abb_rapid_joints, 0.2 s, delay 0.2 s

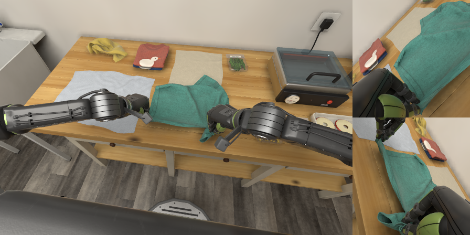R joints 58 47 -77 130 38 -66 42, 400 -80 928, 5 -2 -100, 76 65 2, 0, tips 15 41 125, 22 52 126, 3 47 125, -13 47 121, -28 49 110. L joints 55 60 -79 128 30 -65 64, 432 180 905, 2 -1 -100, -97 22 -3, 0, tips 16 -44 125, 21 -56 127, 4 -46 125, -12 -47 122, -28 -49 110. Torso joints 470. Base. Head 8 56. Camera 106 10 1427, 55 8 -83, 14 -99 0
T_ROB_R: MoveAbsJ [57.5,47.4,-77.5,130.0,38.0,-66.4,42.2], vmax, fine, tool0;
T_ROB_R: g_MoveTo 0.0;
T_ROB_R: Set_thumb [14.7,41.2,124.7];
T_ROB_R: Set_index [22.4,51.9,126.2];
T_ROB_R: Set_middle [3.1,46.9,125.0];
T_ROB_R: Set_ring [-12.9,47.4,121.3];
T_ROB_R: Set_little [-27.9,49.2,109.6];
T_ROB_L: MoveAbsJ [55.5,59.5,-78.8,127.7,30.4,-64.8,64.0], vmax, fine, tool0;
T_ROB_L: g_MoveTo 0.0;
T_ROB_L: Set_thumb [16.3,-43.8,124.9];
T_ROB_L: Set_index [21.2,-56.0,127.0];
T_ROB_L: Set_middle [3.9,-45.7,124.8];
T_ROB_L: Set_ring [-12.3,-46.9,121.9];
T_ROB_L: Set_little [-28.0,-48.7,109.5];
Set_torso [470.1];
Set_base [0.0,0.0,0.0];
Set_head [8.1,56.0];

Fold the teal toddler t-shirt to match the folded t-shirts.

T_ROB_R: MoveAbsJ [60.0,49.9,-73.4,133.3,41.2,-68.7,45.3], vmax, fine, tool0;
T_ROB_R: Set_thumb [21.7,85.0,97.0];
T_ROB_R: Set_index [17.5,24.5,112.0];
T_ROB_R: Set_middle [5.7,35.0,117.7];
T_ROB_R: Set_ring [-13.0,47.4,121.3];
T_ROB_R: Set_little [-27.7,49.8,109.5];
T_ROB_L: MoveAbsJ [57.7,61.3,-79.0,129.8,30.9,-63.6,64.0], vmax, fine, tool0;
T_ROB_L: Set_thumb [21.4,-87.2,97.0];
T_ROB_L: Set_index [19.0,-27.2,112.8];
T_ROB_L: Set_middle [5.2,-34.2,118.1];
T_ROB_L: Set_ring [-12.3,-47.7,121.9];
T_ROB_L: Set_little [-27.9,-49.1,109.5];
Set_head [7.9,55.9];
